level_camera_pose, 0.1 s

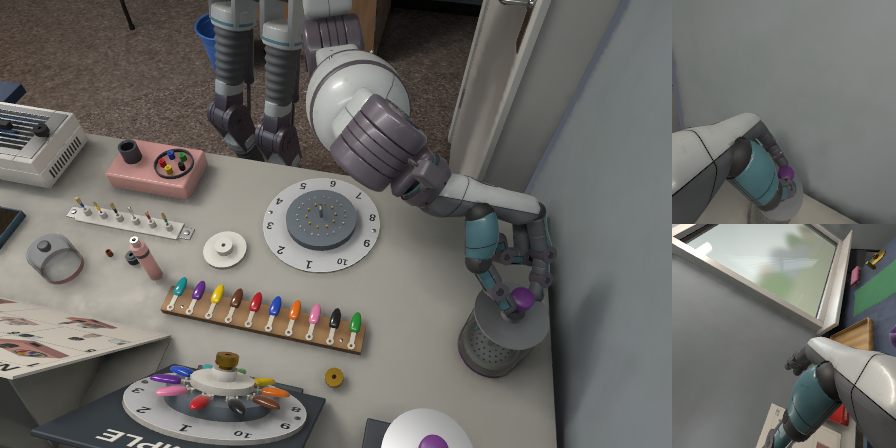R -653 310 613, 26 -5 -97, -96 13 -26, 119, tips 21 -14 152, 30 130 154, 6 130 155. L 222 499 262, 29 69 -66, -92 0 -40, 10, tips 23 -37 153, 24 -78 154, 9 -56 79. Base. Camera 670, 0 81 59, 100 0 0
R337577403526495403404513474119t500500500i500500500m500500500 L555625316529569434408500460010t500500500i500500500m500500500 B500500500

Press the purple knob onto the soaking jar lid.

R337578403 L555627316529569434408500460000t504478493i503520493
